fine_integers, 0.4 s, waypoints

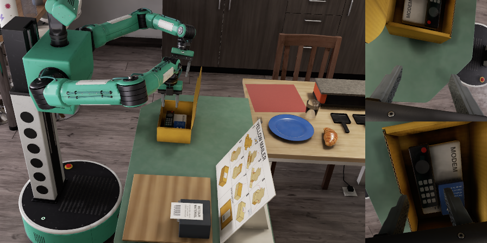R 550 11 125, 1 2 -100, 100 4 1, 52. L 567 216 183, -11 -43 -90, -99 -1 12, 70. Base. Camera 731 -1631 1208, -6 81 -58, 99 10 4
55001,1140,12527,-21732,-22645,-294,5234,56689,21555,18309,19648,-18909,3187,6969,0,0,0

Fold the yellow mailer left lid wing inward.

58079,1498,28743,-20814,-21934,-3276,5234,63163,22314,18358,17267,-15853,7003,6969,-4,3,-1
